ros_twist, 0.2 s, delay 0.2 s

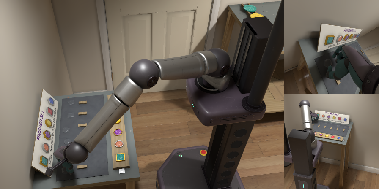R 701 183 865, 0 0 -100, 58 -81 0, 20, tips 17 23 107, 17 71 108, 7 43 74, -10 40 66, -21 39 59. Base. Camera 486 878 1917, -10 -71 -70, -99 15 -1

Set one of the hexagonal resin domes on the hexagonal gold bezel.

twist: {linear: {x: 0.002, y: 0.000, z: -0.070}, angular: {x: -0.01, y: 0.01, z: -0.04}}
gripper: {position: 0.020}
thumb: {thumb_x: 0.000, thumb_y: 0.000, thumb_z: 0.000}
index: {index_x: 0.000, index_y: 0.000, index_z: 0.000}
middle: {middle_x: 0.000, middle_y: 0.000, middle_z: 0.000}
ring: {ring_x: 0.000, ring_y: 0.000, ring_z: 0.000}
little: {little_x: 0.000, little_y: 0.000, little_z: 0.000}
cmd_vel: {linear: {x: 0.000, y: 0.000}, angular: {z: 0.00}}
